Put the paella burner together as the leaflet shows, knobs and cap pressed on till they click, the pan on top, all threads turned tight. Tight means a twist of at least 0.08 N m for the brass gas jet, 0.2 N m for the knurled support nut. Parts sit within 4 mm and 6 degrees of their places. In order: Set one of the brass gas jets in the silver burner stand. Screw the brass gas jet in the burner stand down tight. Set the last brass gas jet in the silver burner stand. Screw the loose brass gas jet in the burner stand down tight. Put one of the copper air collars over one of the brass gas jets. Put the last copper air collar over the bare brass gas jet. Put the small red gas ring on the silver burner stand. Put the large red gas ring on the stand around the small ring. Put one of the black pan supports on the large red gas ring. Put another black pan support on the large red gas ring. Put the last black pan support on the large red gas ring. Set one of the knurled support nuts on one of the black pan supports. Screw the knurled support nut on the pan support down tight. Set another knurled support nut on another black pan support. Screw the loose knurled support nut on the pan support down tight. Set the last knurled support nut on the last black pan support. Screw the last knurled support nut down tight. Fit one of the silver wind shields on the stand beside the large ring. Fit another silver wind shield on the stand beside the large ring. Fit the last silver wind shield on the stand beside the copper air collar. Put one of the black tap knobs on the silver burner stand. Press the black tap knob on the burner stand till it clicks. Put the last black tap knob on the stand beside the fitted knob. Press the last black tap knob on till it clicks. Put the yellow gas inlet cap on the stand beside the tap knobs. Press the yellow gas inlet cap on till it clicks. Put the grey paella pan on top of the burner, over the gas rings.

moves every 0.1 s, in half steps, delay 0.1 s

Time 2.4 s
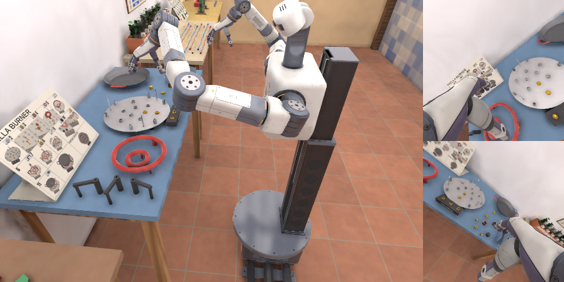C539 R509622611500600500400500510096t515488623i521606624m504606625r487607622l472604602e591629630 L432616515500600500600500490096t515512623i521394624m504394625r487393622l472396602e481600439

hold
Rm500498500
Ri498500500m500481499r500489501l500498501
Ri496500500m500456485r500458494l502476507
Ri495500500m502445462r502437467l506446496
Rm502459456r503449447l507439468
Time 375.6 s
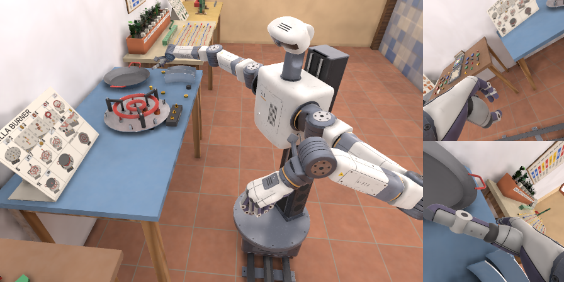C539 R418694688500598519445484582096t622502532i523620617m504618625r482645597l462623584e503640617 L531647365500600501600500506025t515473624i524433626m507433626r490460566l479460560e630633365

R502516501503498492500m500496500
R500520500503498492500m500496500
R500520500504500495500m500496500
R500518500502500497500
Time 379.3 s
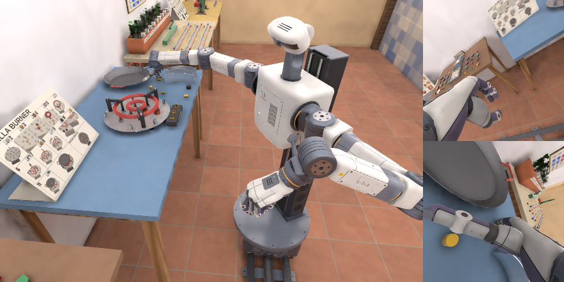C539 R415698654532595507455508589096t622502532i523620617m504611625r482645597l462623584e490640607 L531647365500600501600500506025t515473624i524433626m507433626r490460566l479460560e629633365

R493498470496504499500
R495498481
hold
hold
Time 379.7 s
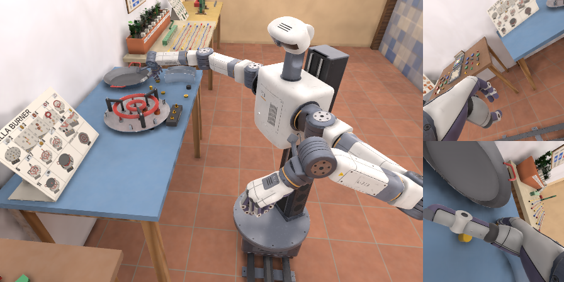C539 R413698649532595504457510590096t622502532i523620617m504612625r482645597l462623584e489640606 L531647364500600501600500506025t515473624i524433626m507433626r490460566l479460560e629633365

R502500501
hold
hold
hold
R500480503
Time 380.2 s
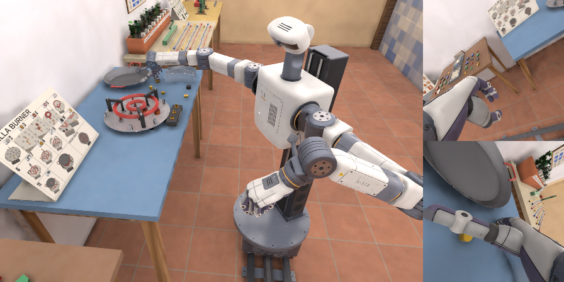C539 R413698649532595504457511590096t622502532i523620617m504612625r482645597l462623584e489640606 L531647365500600501600500506025t515473624i524433626m507433626r490460566l479460560e629633365

R498458506
R496434509499500504500
R493424512499500512500
R490430523497498520500
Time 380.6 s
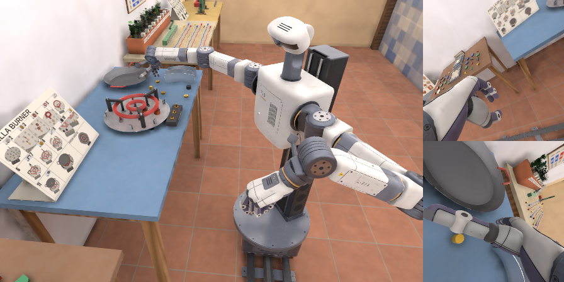C539 R412684651527596504457509590096t622502532i523620617m504612625r482645597l462623584e490636607 L531647364500600501600500506025t515473624i524433626m507433626r490460566l479460560e630633365

R490444533495496529500
R491458536495494534500
R490466533495494534500
R492476524496496525500
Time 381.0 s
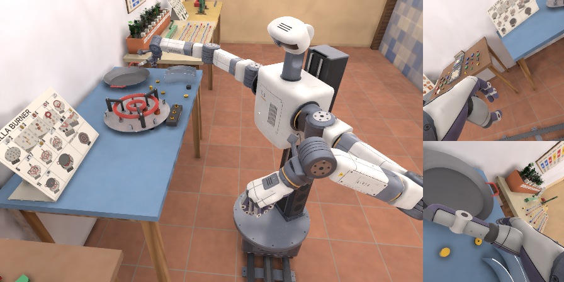C539 R410677657508600501453502588096t622502532i523620617m504612625r482645597l462623584e498635614 L531647365500600501600500506025t515473624i524433626m507433626r490460566l479460560e630633365

R493484515496496515500
R495494506497498508500
hold
hold
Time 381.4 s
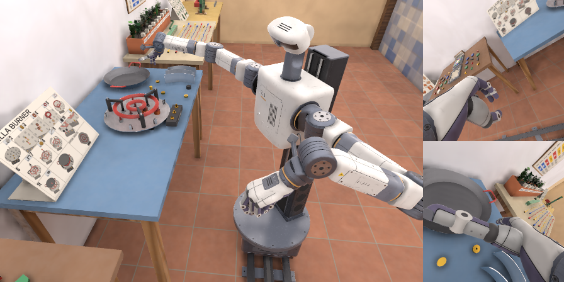C539 R408675659500600500451501587096t622502532i523620617m504612625r482645597l462623584e500635615 L531647364500600501600500506025t515473624i524433626m507433626r490460566l479460560e630633365

hold
hold
Rt497494515i499498501m500493501r500498502
Rt481484546i496493504m500465496r501479516l501493507
Rt456480567i494489505m501441476r504427519l508458520
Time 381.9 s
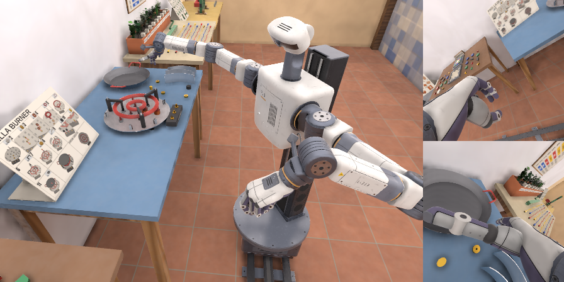C539 R408675659500600500451500587094t613493565i520616619m503588624r483632609l463619589e500635615 L531647365500600501600500506025t515473624i524433626m507433626r490460566l479460560e630633365

Rt427485566i494488505m502445458r507402485l515425503
Rt413499545m503469456r506424455l514427470
Rr504467454l505458458
hold
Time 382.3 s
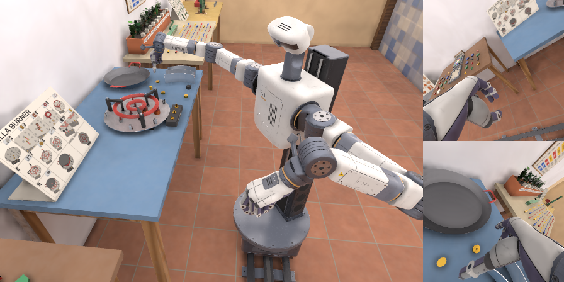C539 R408675659500600500451500587076t526485622i515606623m506544578r490541575l475539571e500635615 L531647365500600501600500506025t515473624i524433626m507433626r490460566l479460560e629633365

Rt490503501m500499496r501499493l504500490
Rt496501500r500500495l502500496
Rm500500499
Rr500500498l500500499
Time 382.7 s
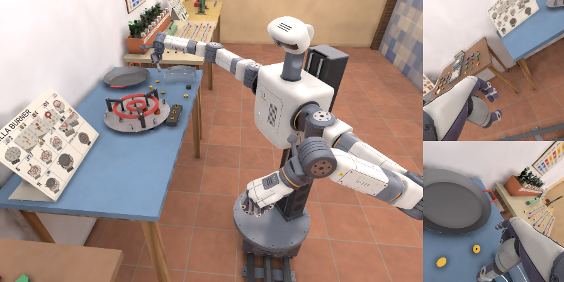C539 R408675659500600500451500587072t515488623i515606624m506544574r490540566l478539559e500635615 L531647365500600501600500506025t515473624i524433626m507433626r490460566l479460560e629633365

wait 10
R500502500t500517502i500483502
R500504500t500518502i500482502
R499508502t500516501i500485501
R499510502502502501500t500512500i500489500
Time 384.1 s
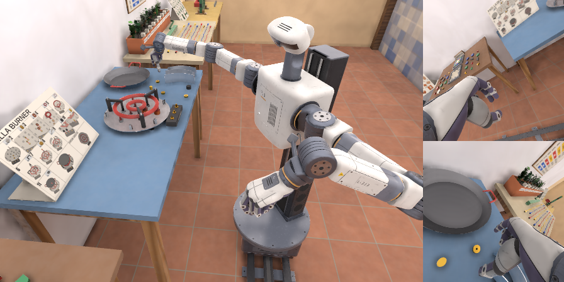C539 R408676660500600500451500587047t515504625i515589626m506544574r490540566l478539559e500635615 L531647364500600501600500506025t515473624i524433626m507433626r490460566l479460560e630633365

R499512502t500514500i500489500
R499514502500504500500t500508500i500489500
R498518503t500504500i500495500
R496520502500504500500t500502500i500496500
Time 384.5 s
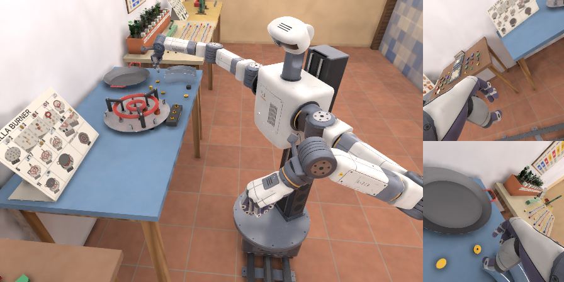C539 R408678660500600500453500588030t515515625i515577626m506544574r490540566l478539559e500636615 L531647365500600501600500506025t515473624i524433626m507433626r490460566l479460560e630633365

R496520502500504500500
R496520502500504500500t500503500
R496520502500504500500t500506499i500493499m500500499r500501499
R497520500500504500500t500502500i500499500m500499500r500501500
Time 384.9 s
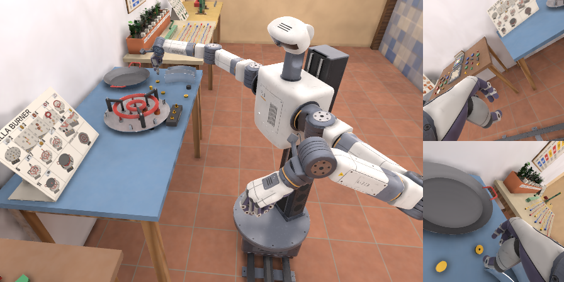C539 R407683660500600500456500590025t515519624i515573625m506544574r490540566l478539559e498636614 L531647365500600501600500506025t515473624i524433626m507433626r490460566l479460560e629633365

R497518500m500500501
R498516503500504500500m500500501
R498514503
R497512500
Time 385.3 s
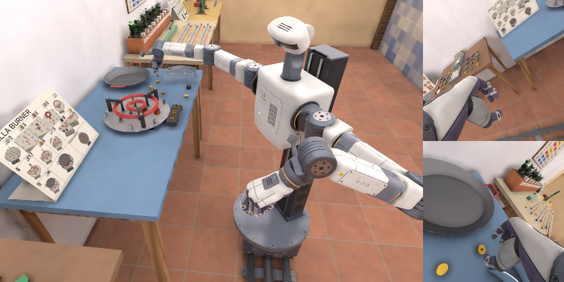C539 R407686661500600500458500591024t515519625i515574626m506543575r490541566l478539560e497637613 L531647365500600501600500506025t515473624i524433626m507433626r490460566l479460560e630633365

R498510499
R498506499500502500500
R500502500
hold
